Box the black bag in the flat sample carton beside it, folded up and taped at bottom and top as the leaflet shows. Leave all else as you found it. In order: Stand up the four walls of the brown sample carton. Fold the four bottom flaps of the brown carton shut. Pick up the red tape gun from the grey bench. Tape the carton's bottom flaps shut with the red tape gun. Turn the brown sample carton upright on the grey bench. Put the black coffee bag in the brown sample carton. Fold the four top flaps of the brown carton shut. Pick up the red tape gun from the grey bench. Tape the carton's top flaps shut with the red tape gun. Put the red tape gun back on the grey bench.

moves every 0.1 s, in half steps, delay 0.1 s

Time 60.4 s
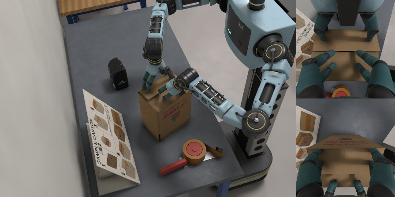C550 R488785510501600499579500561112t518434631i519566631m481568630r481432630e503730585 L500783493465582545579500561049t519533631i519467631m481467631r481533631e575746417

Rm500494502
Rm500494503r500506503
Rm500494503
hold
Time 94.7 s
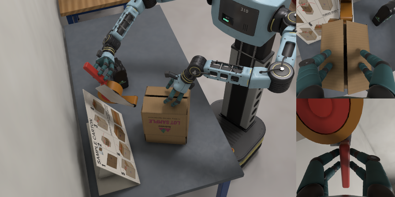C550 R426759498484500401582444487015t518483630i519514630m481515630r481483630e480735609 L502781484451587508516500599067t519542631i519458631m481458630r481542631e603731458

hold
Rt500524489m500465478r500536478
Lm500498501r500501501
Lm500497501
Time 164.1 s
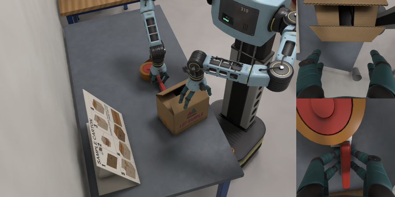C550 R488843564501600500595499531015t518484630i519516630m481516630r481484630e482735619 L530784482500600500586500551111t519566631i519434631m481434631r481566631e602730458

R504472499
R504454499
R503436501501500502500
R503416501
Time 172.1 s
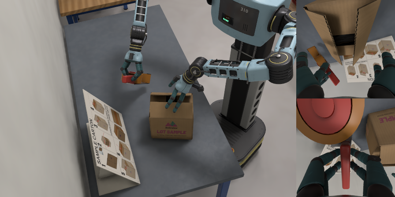C550 R454795527478572435594500467015t518484630i519515630m481516630r481484630e485726632 L505787490451586509482500402111t519586619i519410617m481449631r481579623e601718458

R474474473475510496500 Lt500485508i500520512m500522500r500475510
R474476473475510496500 Lt500490506i500510506m500503499r500490506
R474474475475510496500 Lt500490507i500508505m500500499r500493504
R476474475475508494500 Lt500490506i500510506r500489501
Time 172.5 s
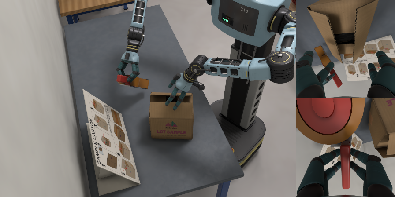C550 R449792523475564427593493463015t518484630i519515630m481516630r481484630e485727630 L505785490451587509481500402111t519575625i519422625m481464632r481564631e602717458

R476476475475508494500 Lt500488505i500514507
R476476475475508494500 Lt500486502i500515505r500489500
R477478476475508494500 Lt500488501i500514502r500490499
R475478477474506492500 Lt500488500i500513501r500490500
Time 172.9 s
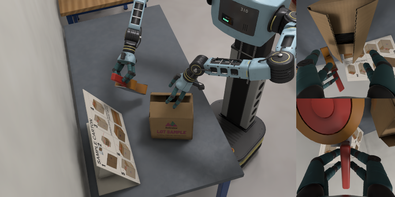C550 R444788518474552419590484460015t518484630i519515630m481516630r481484630e484728628 L505785490451587509481500402107t519560631i519436631m481459631r481552632e602717458

R477478478474506492500 Lt500488500i500512500r500491500
R477478478474504492500 Lt500489500i500511500r500496500
R478478480474504492500 Lt500496500i500511500r500497500
R480480480474502492500 Lt500496500i500504500
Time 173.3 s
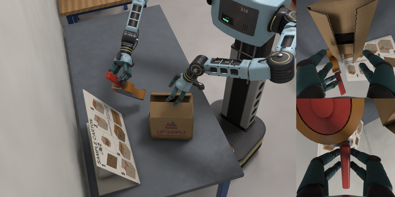C550 R440785515473543414588475461015t518484630i519515630m481516630r481484630e483729626 L505785490451587509481500402081t519547631i519449631m481459631r481544632e602717458

R481480481474502492500 Lt500497500i500504500
R483482481476502492500 Li500505500m500505500r500495500
R481482483475500490500 Lt500487499i500522498m500521497r500478497
R483484483473500490500 Lt500499500i500502500m500499500r500500499
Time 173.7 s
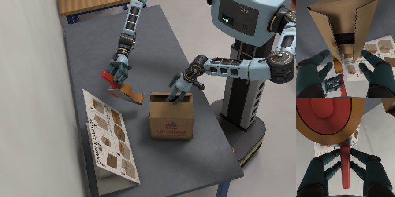C550 R436782511474530408587465464015t518484630i519515630m481516630r481484630e481728621 L505785490451587509481500402068t519542631i519457631m481461631r481540632e602717458

R484484484476500492500i500463475m500465479r500536476
R490488489481500494500 Li500492500
hold
hold
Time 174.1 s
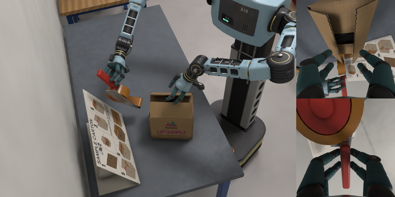C550 R433780509475520405585458469015t518484630i519515630m481516630r481484630e481729618 L505785490451587509481500402065t519541631i519460631m481460631r481540631e602717458

hold
hold
hold
R499492496494498496500
R494490494487496492500 L504502501
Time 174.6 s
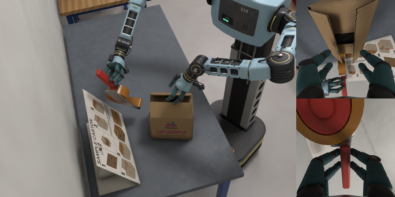C550 R433780508476518405585456470015t518484630i519515630m481516630r481484630e480730617 L505785490451587509481500402067t519541631i519458631m481459631r481541631e602717458

R490488491480494490500 L504514501
R488490489475494490500 L503530501
R488488489474494488500 L503544501
R488488489475494490500 L504552501
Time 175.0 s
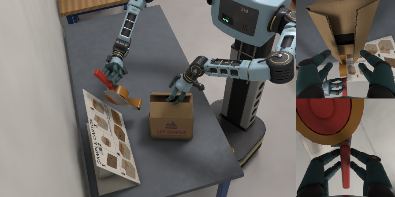C550 R431779507479510403584450476015t518484630i519515630m481516630r481484630e480731613 L505787490451587509481500402067t519541631i519458631m481459631r481541631e602718458

R494490494482496491500 L504554501
L504554501
L504550501
L505546502
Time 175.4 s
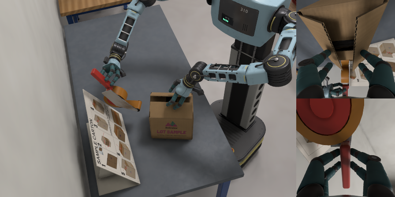C550 R429778506481501402582444484015t518484630i519515630m481516630r481484630e480734609 L505795490451587509481500402068t519542631i519458631m481459631r481541631e601723459

L504540501
L504536501
L504530499
L504522499
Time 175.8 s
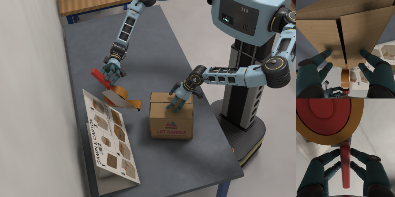C550 R429777506481500402581444484015t518484630i519515630m481516630r481484630e480734609 L505801490451587509481500402065t518541631i519459631m481459631r481541631e600726459

Lt500501500
Lt501502500i500498501
hold
Lt501503500
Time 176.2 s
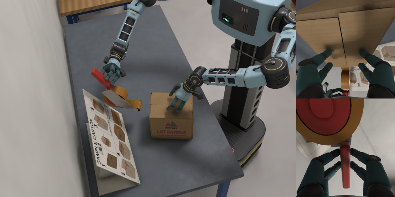C550 R429778506481500402581444484015t518484630i519515630m481516630r481484630e480734609 L505802490451587509481500402065t518540631i519459631m481459631r481541631e599726459

R503496497 Li500497501
R511496483500494500500
R521498469499488498500 Lt501504501i500496501
R539508467498488494500
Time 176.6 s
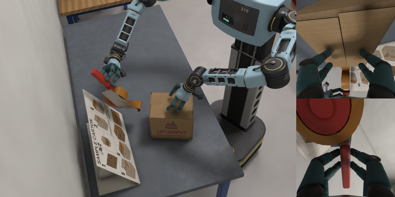C550 R430778505483500402582444485015t518484630i519515630m481516630r481484630e480734608 L505802490451587509481500402065t518541631i519460631m481459631r481541631e599726459

R552520473498492488500
R554522485498496482500 Li500495500
R546518492497498480500 Lt501505500i500495500
R530510496
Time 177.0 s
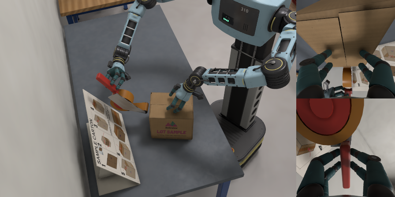C550 R437780501487500401579439490015t518484630i519515630m481516630r481484630e480735606 L505802490451587509481500402064t518541631i519460631m481459631r481541631e599726459

R518504498499500490500 Li500494500
Ri500466477
Lt502505500i500493500
hold
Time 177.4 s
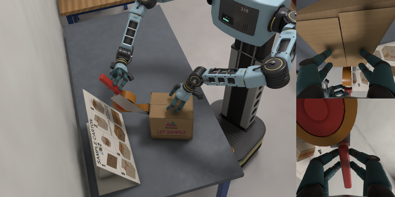C550 R439781501487500401576436490015t518481631i519513630m481516630r481485630e480736607 L505802490451587509481500402066t519541631i519459631m481459631r481541631e599726459

Lt501505499i500493500
Lt501505499
R506494498499500492500
R506488498500500487500
R506472498 Li500494500
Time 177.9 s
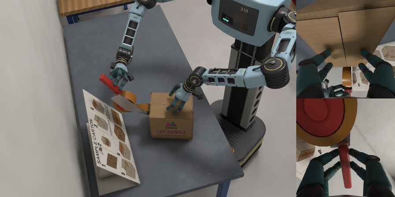C550 R439781501487500401576436490015t518481631i519513630m481516630r481485630e480736607 L505802490451587509481500402069t519543630i519458631m481459631r481541631e599726459

R506454500i499468479m499465479r499536477
R512438498499498496500 Lt500503501
R518430498499498504500
R525430498501498515500
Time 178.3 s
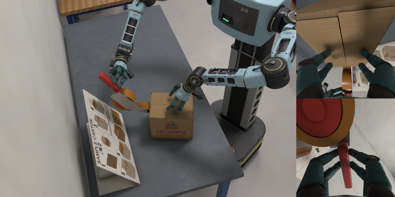C550 R439775501487500401575434490015t517481631i519512629m481516630r481485630e480732611 L505802490451587509481500402069t519543631i519458631m481459631r481541631e600726459

R528434496502500523500
R534442494503500527500
R536450494504500530500 Lt500502501
R535456496503498533500t501526488i499467478m499466480r499537476
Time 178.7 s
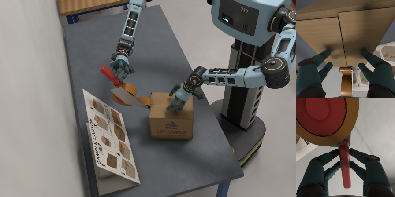C550 R443767500487500401581443489015t518482630i519513630m481515630r481484630e480729615 L505802490451587509482500402069t519543631i519458631m481459631r481541631e599726459

R538458495504498535500
R551456495503498539500i499466477m499466479r499537475 Lt501502500
R569454490505500543500
R590458489506500547500
